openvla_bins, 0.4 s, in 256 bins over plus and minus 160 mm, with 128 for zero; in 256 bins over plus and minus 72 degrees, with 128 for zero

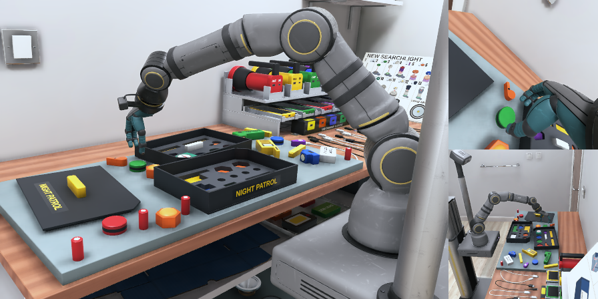R -207 -8 972, -4 96 29, -53 -27 81, 48, tips 12 9 105, 18 70 105, 3 69 105. Base. Camera 360, 4 -96 -29

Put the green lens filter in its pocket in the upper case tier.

127 137 130 127 128 128 151 128 128 128 128 128 128 128 128 128 128 128 128
